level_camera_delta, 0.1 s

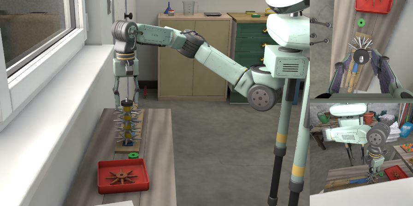R -101 455 1272, 0 100 0, -97 0 -22, 54. Base. Camera 644, 0 35 94, 100 0 0

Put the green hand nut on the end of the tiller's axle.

R503487491500500500500
